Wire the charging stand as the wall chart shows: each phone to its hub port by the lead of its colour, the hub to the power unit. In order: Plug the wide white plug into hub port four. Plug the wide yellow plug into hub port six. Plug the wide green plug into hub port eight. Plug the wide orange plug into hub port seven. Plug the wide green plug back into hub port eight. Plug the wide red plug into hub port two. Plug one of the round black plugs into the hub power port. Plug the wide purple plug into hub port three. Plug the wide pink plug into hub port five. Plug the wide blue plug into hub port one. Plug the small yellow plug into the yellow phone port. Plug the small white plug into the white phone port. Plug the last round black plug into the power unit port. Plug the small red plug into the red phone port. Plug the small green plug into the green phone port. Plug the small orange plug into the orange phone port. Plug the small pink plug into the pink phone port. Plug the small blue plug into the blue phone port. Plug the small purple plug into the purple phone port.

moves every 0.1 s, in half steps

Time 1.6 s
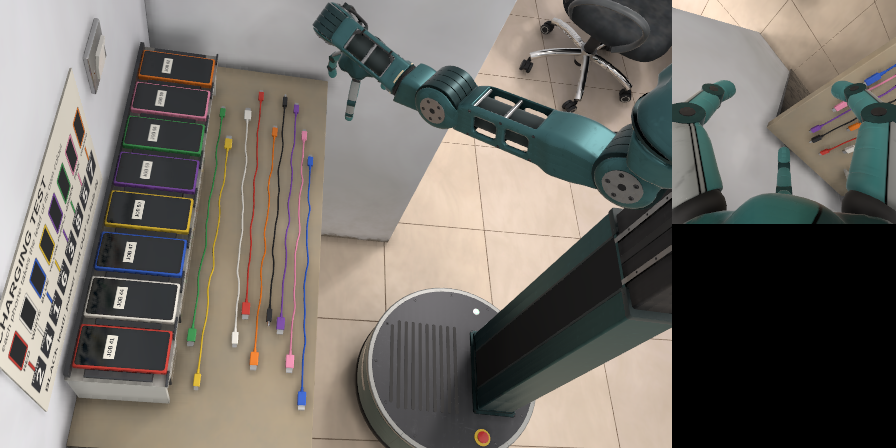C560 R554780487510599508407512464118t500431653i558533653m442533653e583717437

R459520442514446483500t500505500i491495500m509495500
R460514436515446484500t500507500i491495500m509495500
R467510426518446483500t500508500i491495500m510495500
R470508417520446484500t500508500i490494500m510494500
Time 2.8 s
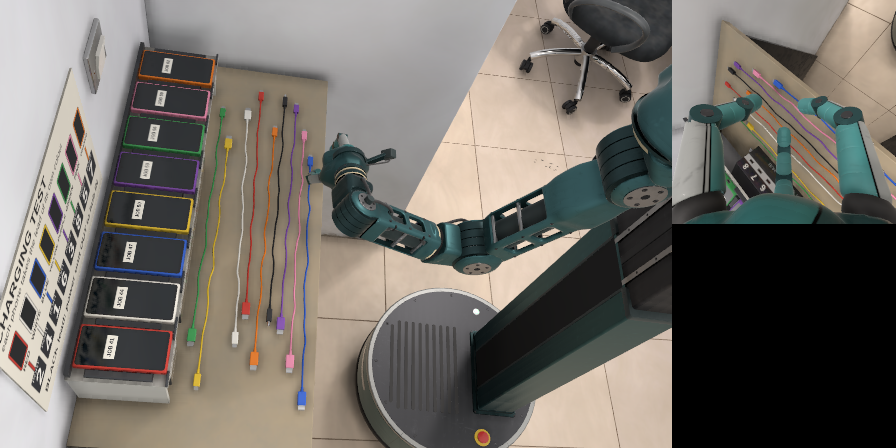C560 R541777431487581557497557418042t500464653i522513653m478513653e608762386

R508480403518444502500t500513499i488493499m512493499
R510478404517444504500t500513500i489494500m511494500
R510478404517444504500t500512500i495497500m505497500
R512478403517444504500t500512500i496498500m504498500
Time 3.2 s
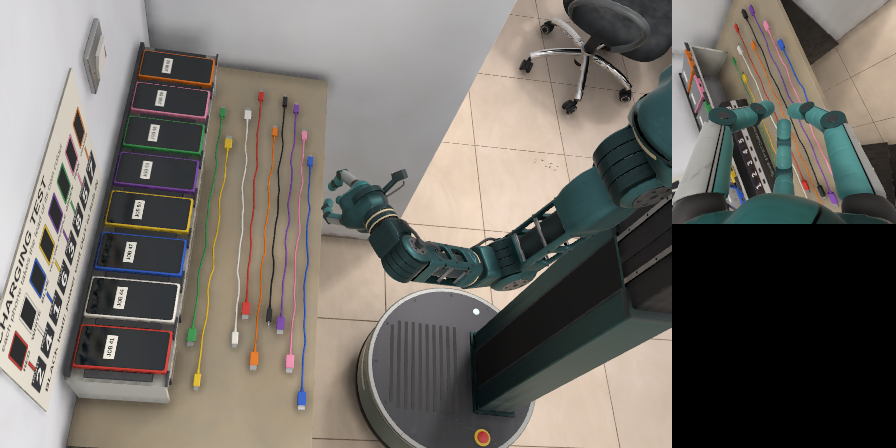C560 R543772410461573556528568432015t500480653i512507653m488507653e626768381

R516476405516444505500t500507500i498499499m502499499
R517474407514444504500t500506497i489493494m511493494
R517476407514444504500t500502500i499499500m501499500
R516476405515444507500t500503499i497499499m503499499
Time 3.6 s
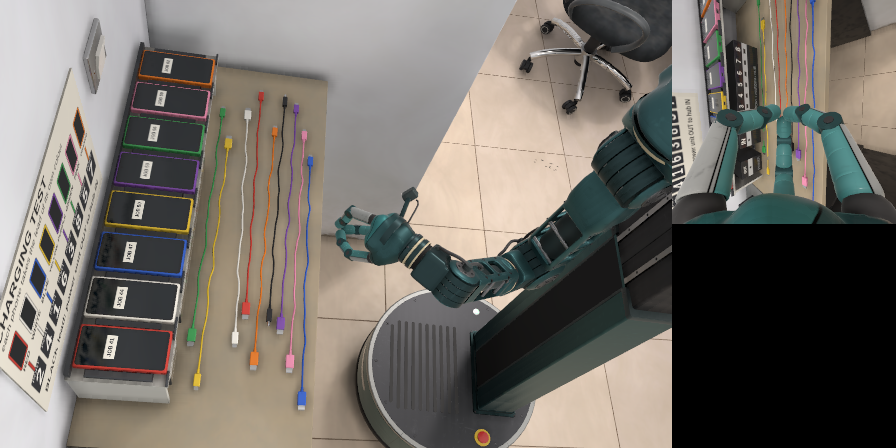C560 R546766390438565544548576456004t500486651i508504651m493504651e642770384

R517476407515444507500t500509496i490494493m510494493
R519476412512446508500t500500501i502501501m498501501
R518480428510458506500t500500501i499499499m501499499
R513486447507470504500t500498501i499499500m501499500
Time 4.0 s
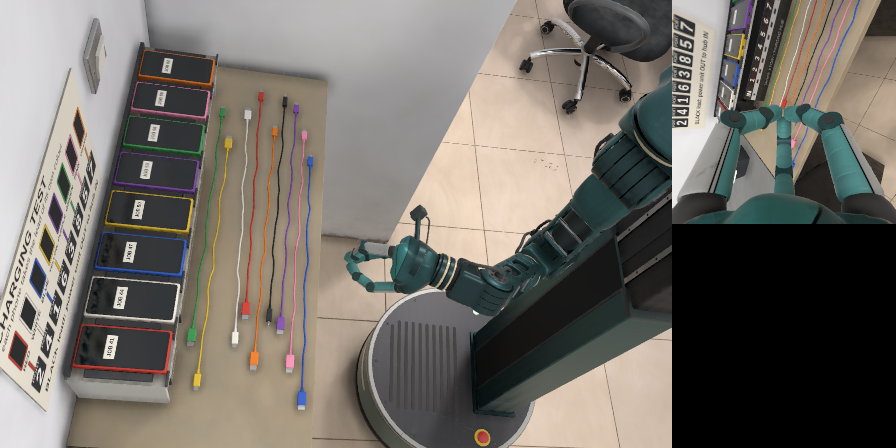C560 R550761372423558525555581482003t500488652i507504651m493504651e651770391

R507494471502482504500t500500501i502501501m498501501
Rt500503499i497498499m503498499
R498500499t500507497i491495495m509495495
Rt500500501i502501501m498501501
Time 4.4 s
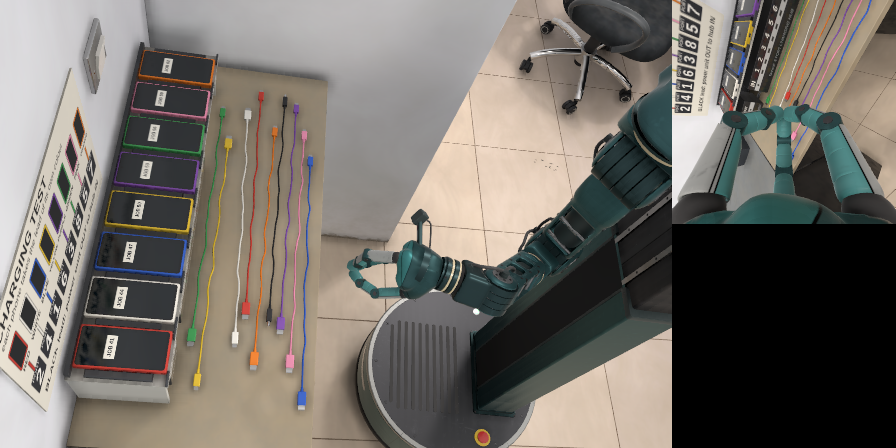C560 R550761370421557521555582485000t500491651i506504651m494504651e652769393

B501500499
B508500491
B520500476
B534499459
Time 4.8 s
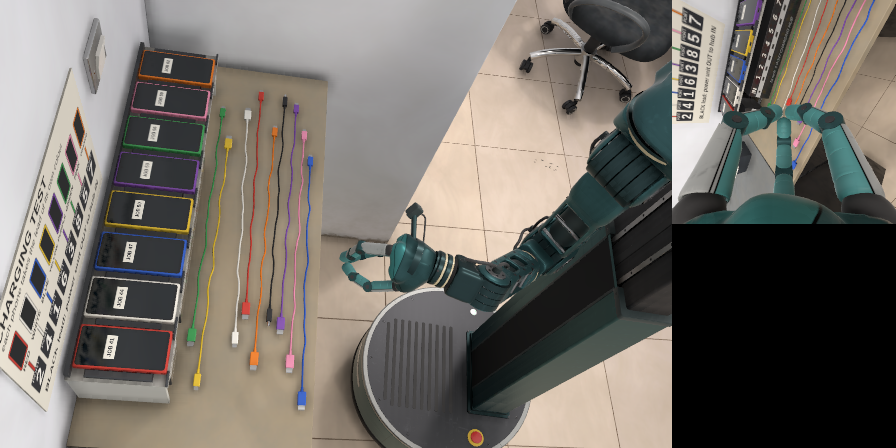C560 R545760375421556525554583483005t500489653i509505652m491505652e649769393

R491506503 B546498444
R490506505 B554497435
B556496432
B556496433
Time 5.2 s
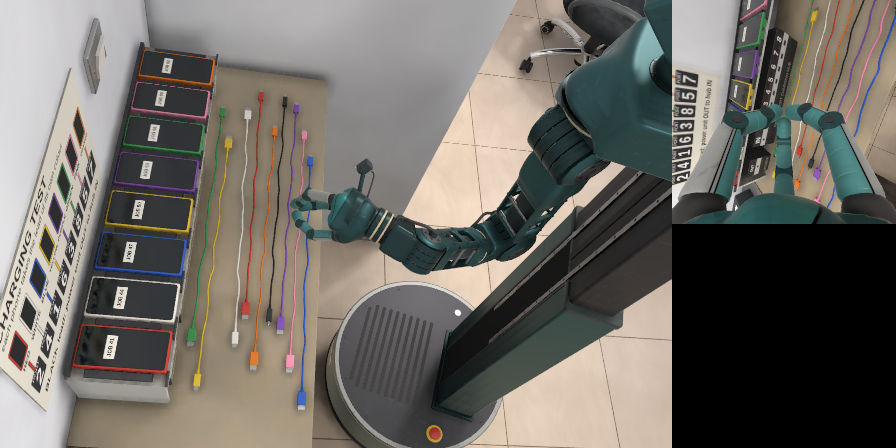C560 R521761402428557540550582472006t500489653i510506652m491505652e630769399

B551497441
B543498452
B530499465
B516499481
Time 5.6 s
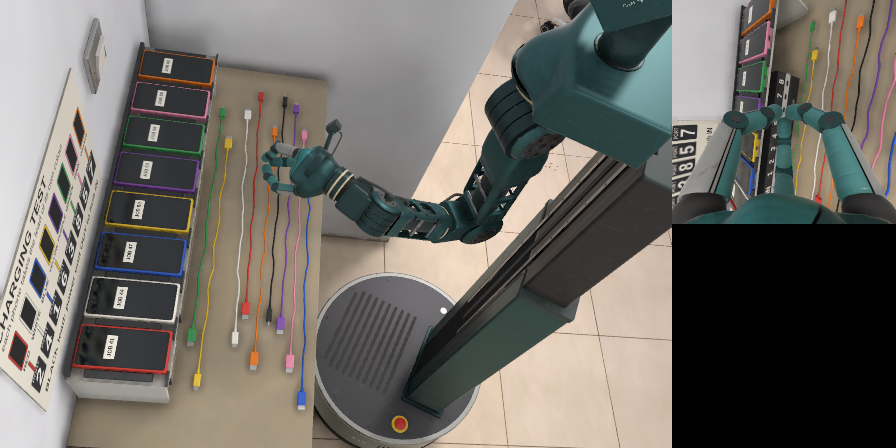C560 R508761423434558548546582466006t500489653i510506652m491505652e614769406

hold
R509494494
hold
R498500499
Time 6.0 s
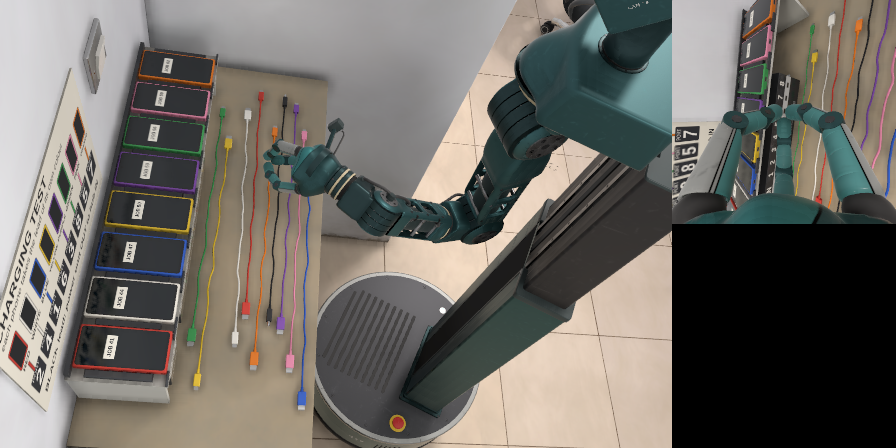C560 R510760422434557549546582466006t500489653i510506652m491505652e613769407

hold
hold
hold
hold
